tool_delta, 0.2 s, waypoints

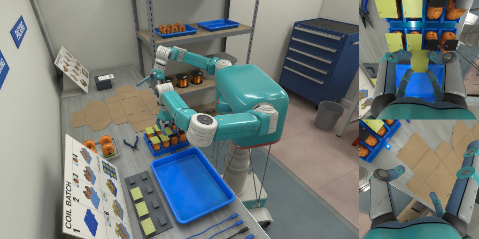R -168 597 1140, -34 93 -15, -41 -1 91, 75, tips 0 -44 123, 96 0 108, 0 44 123, -96 0 108. L -75 673 854, 0 100 -1, 34 0 94, 46, tips 0 30 123, 29 0 123, 0 -29 123, -32 0 123. Base. Camera 1604, -1 58 81, 100 2 0

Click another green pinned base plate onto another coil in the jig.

R500500500500500500501t500500500i500500500m500500500r500500499 L515545501500500500485t500491497i488500496m500512496r513500496 B500500500
